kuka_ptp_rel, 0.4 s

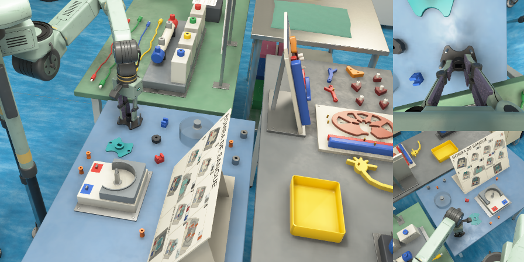R joints -38 106 81 142 73 82 44, 462 -171 37, 0 0 -100, -52 85 0, 24. Torso joints 617. Base. Camera 41 -1254 975, 41 63 -66, 86 -50 6

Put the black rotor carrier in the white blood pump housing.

PTP_REL {A1 7.68, A2 2.23, A3 -7.43, A4 -4.01, A5 -7.70, A6 3.80, A7 6.36}
GRIP(0.0)
